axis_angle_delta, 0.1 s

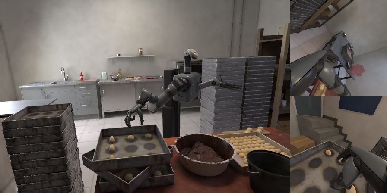R -3 -756 289, 31 -27 -91, -54 -84 7, 68, tips 16 5 123, 27 89 125, 6 89 124, -13 41 67. L 435 352 386, 87 -50 2, -47 -80 37, 96, tips 17 13 122, 29 -106 123, 6 -107 125, -18 -107 121. Base. Camera 658 -1586 722, -56 80 -23, 83 56 -4

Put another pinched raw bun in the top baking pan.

right position: 5.4 1.4 0.1; rotation: -0.51 -0.76 0.41 6.1; thumb: 0.0 0.0 0.0; index: 0.0 0.0 0.0; middle: 0.0 0.0 0.0; ring: 0.0 0.0 0.0
left position: 0.0 0.0 0.0
base: 0.0 0.0 0.0
